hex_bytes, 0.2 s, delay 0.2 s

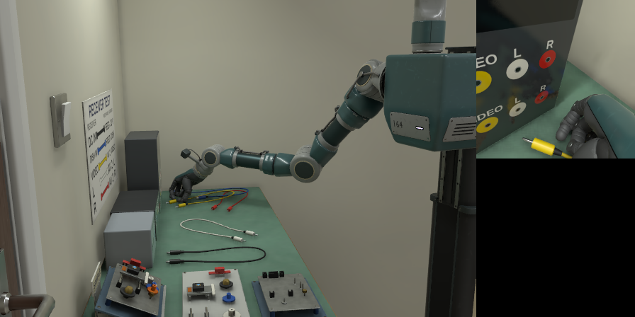R -224 495 1589, -34 90 -27, -62 0 79, 12, tips 17 28 107, 17 66 108, 6 44 74, -10 40 66, -21 39 60. Base. Camera 495, 0 21 98, 100 1 0

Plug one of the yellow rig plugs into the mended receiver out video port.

7F67FC81E800800800E1F80080D7FF800800800800800800800800800800800800800800800
